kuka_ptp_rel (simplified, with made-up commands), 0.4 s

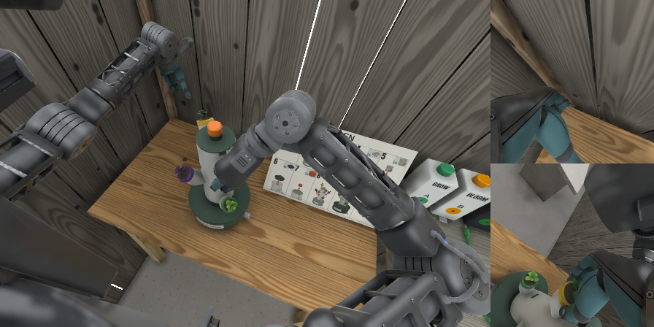R joints 64 56 -48 129 111 -85 -95, 378 -118 342, 47 34 -82, -84 47 -28, 40, tips 16 17 124, 23 71 126, 6 72 125, -10 43 56. L joints 74 5 -37 39 26 -88 62, 757 153 258, -11 -33 -94, -73 -62 30, 96, tips 16 17 120, 21 -108 123, 4 -112 123, -12 -112 119. Torso joints 351. Base. Camera 82 -192 779, 60 8 -79, 20 -98 5

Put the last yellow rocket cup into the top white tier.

R: PTP_REL {A1 0.00, A2 0.10, A3 0.06, A4 0.10, A5 0.09, A6 0.00, A7 0.03}
R: GRIP(52.1)
R: SET_thumb({thumb_x -0.6, thumb_y -20.0, thumb_z 1.7})
R: SET_index({index_x 0.6, index_y 15.3, index_z 1.2})
R: SET_middle({middle_x 0.1, middle_y 14.8, middle_z 1.9})
R: SET_ring({ring_x 0.0, ring_y -0.5, ring_z 1.0})
